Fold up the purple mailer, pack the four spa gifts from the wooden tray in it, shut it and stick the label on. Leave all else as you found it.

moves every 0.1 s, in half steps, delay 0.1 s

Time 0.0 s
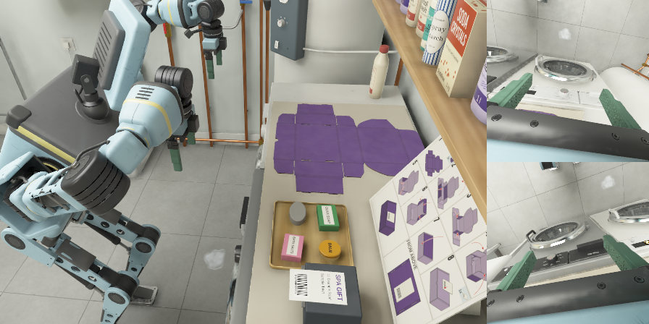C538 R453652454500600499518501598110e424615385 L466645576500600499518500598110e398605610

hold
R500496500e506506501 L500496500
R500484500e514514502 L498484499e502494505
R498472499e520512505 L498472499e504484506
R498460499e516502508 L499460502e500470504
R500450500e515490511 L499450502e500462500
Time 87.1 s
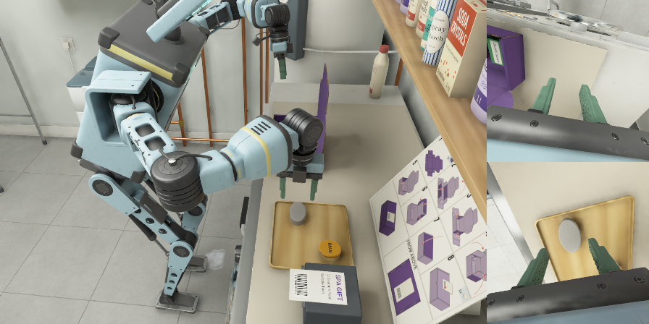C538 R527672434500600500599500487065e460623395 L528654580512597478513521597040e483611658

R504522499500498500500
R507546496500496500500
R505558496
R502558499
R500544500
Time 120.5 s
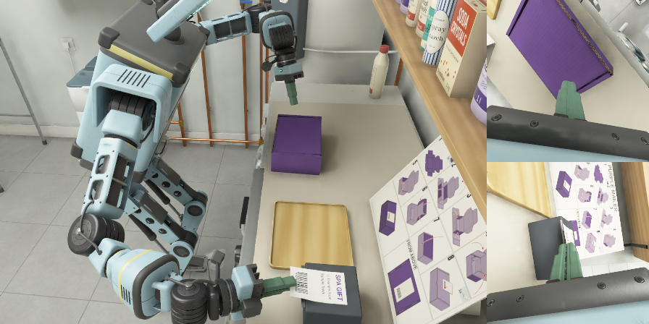C538 R518670367593516532516401503001e407666397 L533655530519591463460542581000e509614625

hold
hold
R498496501 L500496500
R500482500e505492503 L500482500e499514498
R502464499497500499500e509480508 L500464500499502498500e498518494
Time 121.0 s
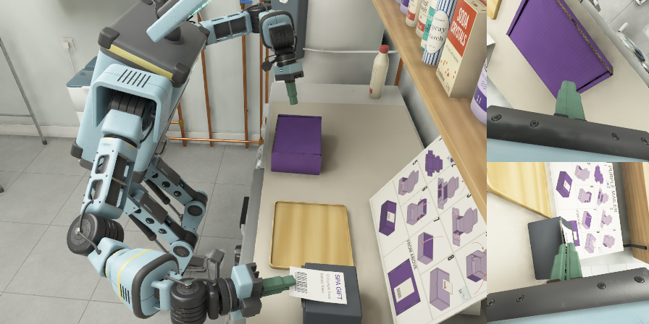C538 R518669367593517532516401505000e406665396 L533654530519591463460542581000e509614625

R502448499e509466508 L500450500e495506491
R500444500499500498500e506460504 L500442500499500498500e494496487
R498444501e505458503 L499444498e491490486
R498450501e503456503 L499452498e487484487
R500454500e503454503 L500456500e486482488
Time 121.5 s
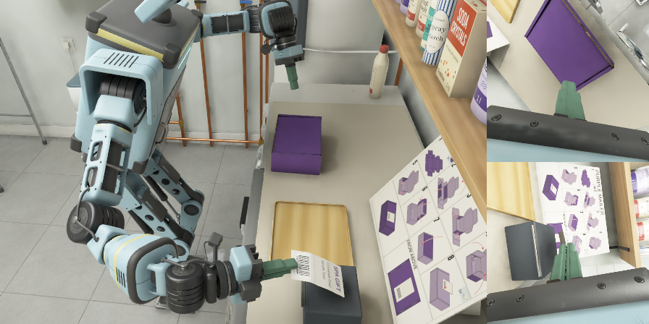C538 R518654367594515531514401506000e408657398 L533639530520590462461543581000e508614622

R500464500e503456503 L500464500e483488487
R500480500501500502500e504460505 L500478500501500502500e479496486
R498500501501500504500e502472506 L500498500501500504500e481512485
R500510500e501490504 L499510498e491520490
L500510500
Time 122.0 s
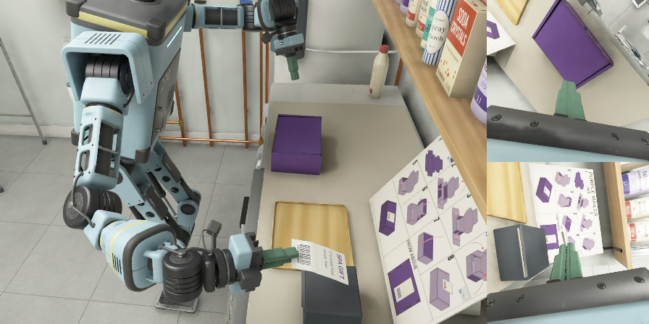C538 R518648367593517532516401505000e409646399 L533633530519591462461542582000e503612618

hold
hold
hold
hold
Re490484489
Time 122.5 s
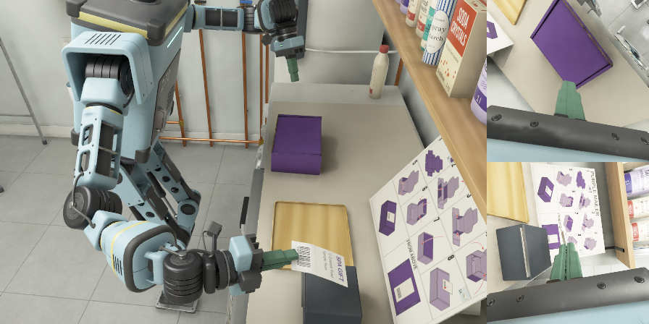C538 R518648367593517532516401505000e409646399 L533634530519591462461542582000e503614618

Re484474484
R499498511
R500500534
R504504564
R507502594501500502500e456510512
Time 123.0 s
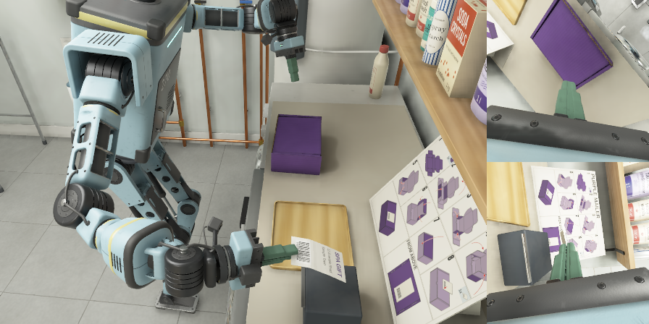C538 R518649372593517532516401505000e405644398 L533634530519591462460542582000e502614618

R506502611e453506511
R506502616502500499500e457504510
R506504616
R506504618503500501500
R505502608
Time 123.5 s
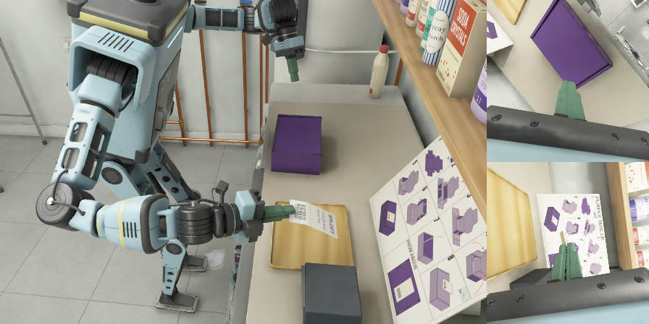C538 R520650402594517531517401504000e394645400 L533634530519591462460542582000e503614618

R505502587502500499500e494452475
R504504570502502499500
R504502564
R505504561
R505500555e559396460
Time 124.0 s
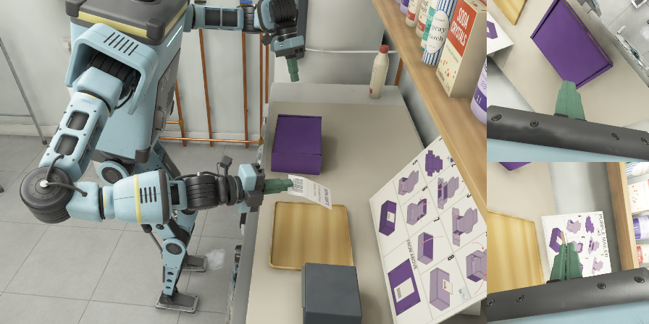C538 R521650424594517530517401503000e395628392 L533634530519591462460542582000e502614618

R503500549502500499500e544444481
R502500546e534480493
R503498547500502500500e525502498
R502502558
R504506570
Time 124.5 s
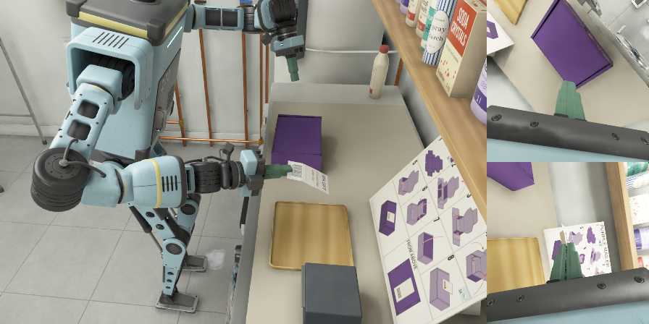C538 R522650438594516530517401501000e406613386 L533634530519591462461542582000e503614618

R505504574
R503504568501500502500
R503502562
R502502558
R503502560502502499500 L501502497
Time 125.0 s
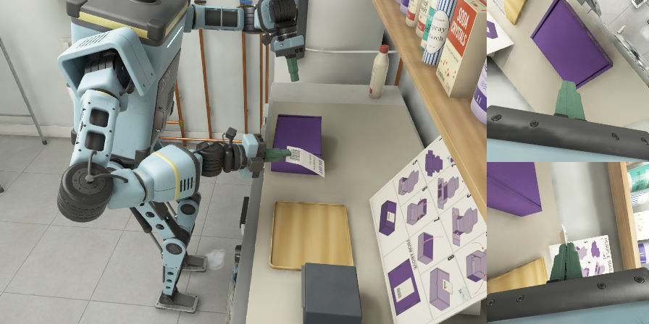C538 R523651456594517530517402501000e415623388 L533634530519591462461542582000e503614618

R504504566 L505508490
R504504572 L509514482
R504506578 L513520475501498502500
R507508594503500501500 L521532462503498501500
R510510608503502501500 L528542445503500501500
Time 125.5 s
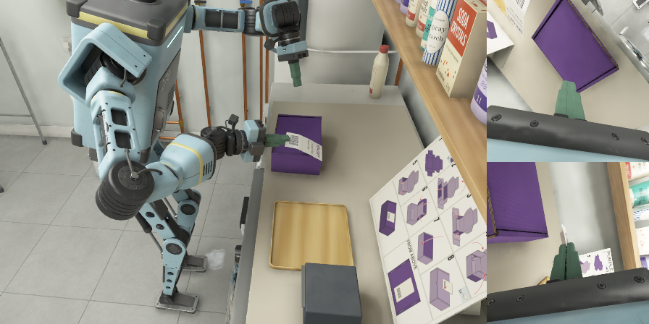C538 R524652476594516529517401500000e433626392 L536637525518591463459541581000e503615615

R511514614 L532546437503500501500
R512516610 L533548439503500501500
R508512590 L531548440503500501500
R505512561e560504554 L527546441503498501500
R502520531e537490530 L513542448502498499500
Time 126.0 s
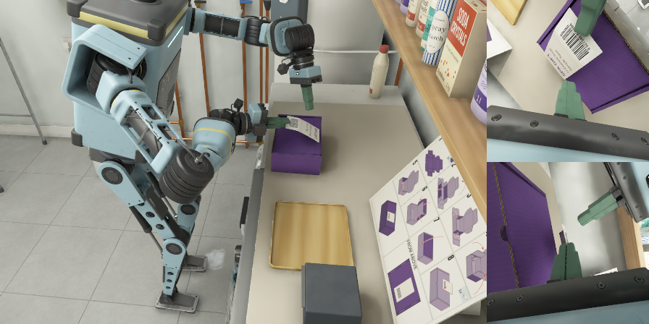C538 R526655503595516528517401499000e461633411 L544650509516592465458538583000e505618598

R499526509e521488514 L499540458
R492530501e513490508 L497532470
R488528502e513492508 L498530482
R490522501e511494509 L499528490
R490526501e507502508 L499536498
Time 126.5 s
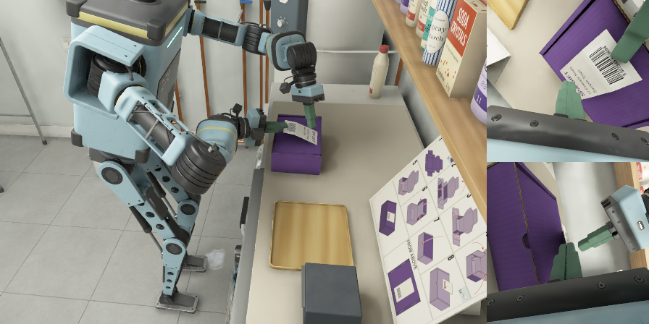C538 R525662506594516529517401498000e468630416 L545660500517593466458538583000e504621587

R492524501e502508506 L500536500
R494520502e497510505 L500534500
R496512501e497506503 L499534503
L500526500
L500516500
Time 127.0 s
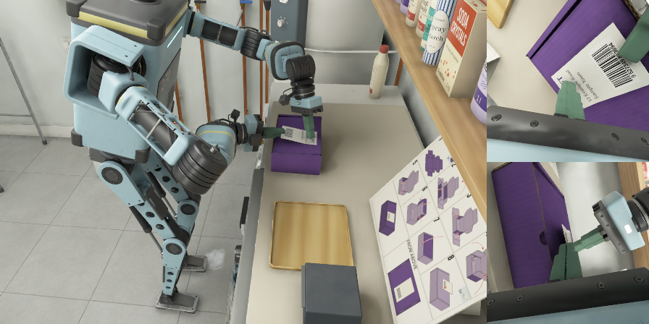C538 R523667506594516529517402498000e468632417 L545669500517593466458538583000e503626587

hold
hold
hold
R500496500500500500514 L500508500500500500500
R497494499 L500506500
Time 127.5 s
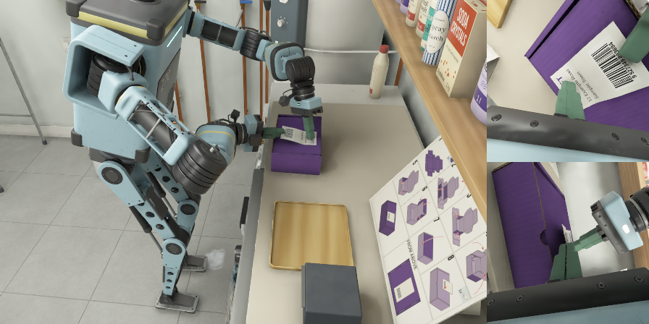C538 R523667506594516529517402498000e468632417 L545669500517592466458538582000e503626587

R486492494 L498494501
R470492486500498500500 L492482501
R462490468500488500500 L466478505
R463488449500478500500 L442488508
R468490435502472499500 L452514507e497512522
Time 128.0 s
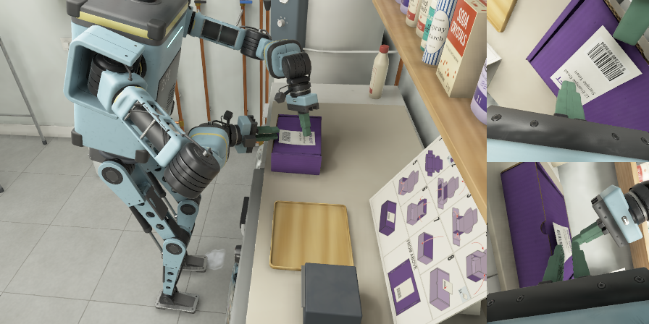C538 R517665501593516534518402499014e464630412 L540666501517592466458538582000e503626589

R477492430502470499500 L478532503
R483494428500470500500 L496526499
R484496430500472500500 L500510500
R484498436500474500500e418462459 L498498501
R486496444500476500500e430470472 L498488501
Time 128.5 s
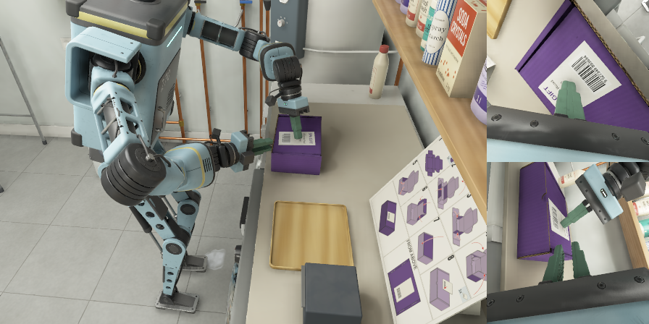C538 R511663482580516557517402503014e440615392 L535670501517592466458538582000e502629592

R488496449500480500500e441476481 L486480502
R488496458500482500500 L460480507
R490498470500486500500 L446500509
R495500485 L464524505
L486532502
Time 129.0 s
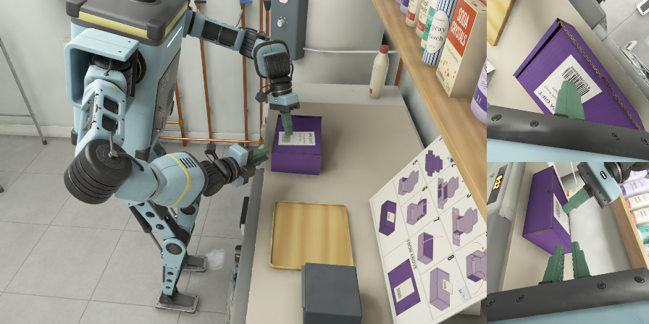C538 R508662471570516569516402507014e426609387 L527667503517592466458538583000e502629595

L498522501
hold
hold
hold
R500496494 L501492502
R500490485500500500509 L500470506501500502510
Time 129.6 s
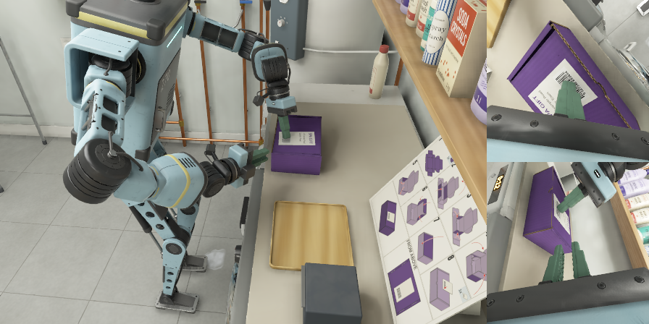C538 R507662471570516569517402506014e425609386 L526670503517592466458538582000e501631596

R497482478 L497446524500500500507e512470524
R493480473500500500517 L492436547500500500515
R495480470 L488450567
R496480468500500500511 L488466580500500500538
R496480468 L487476584
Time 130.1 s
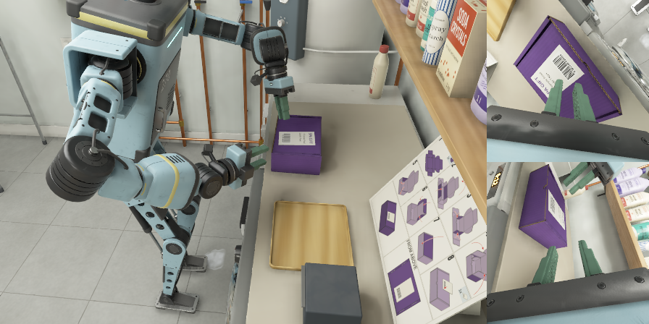C538 R507658464570516569517402506042e419606385 L524657514517592466458538582025e503626604

R494480468500500500512 L486478587501500502529
R494480468 L486480587
R495480470502500499512 L487480582500500500524e475484579
R496484476 L490482566500500500500
R498488482 L493488549
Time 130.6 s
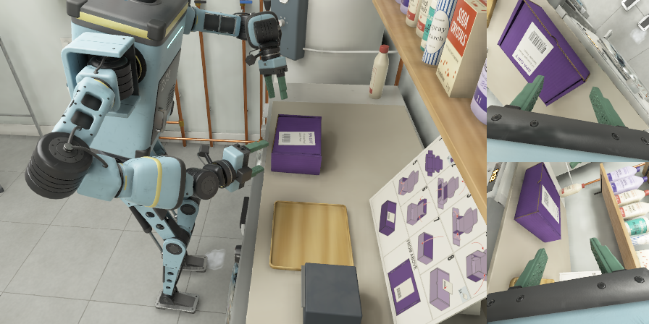C538 R505652455570516569516402506071e409604385 L520651537518592466458539582080e497623626

R499494490 L495496525
L498498507
L500500500
hold
hold
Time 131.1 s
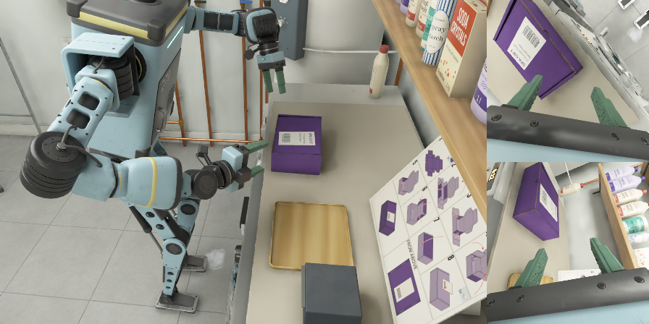C538 R505651453570516569516402506071e407603385 L519650542517592466458538582080e495622632

hold
hold
hold
hold
hold
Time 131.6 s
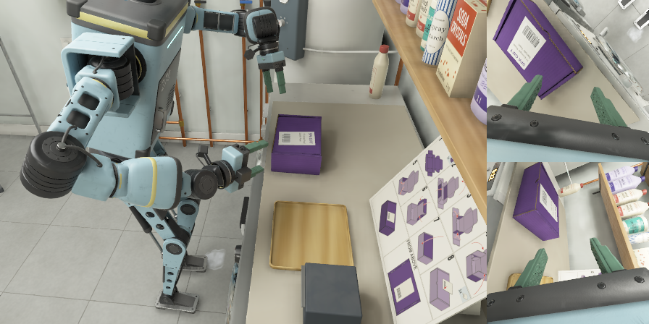C538 R505651453570516569516402506071e407603385 L519650542517592466458538583080e495622632

done
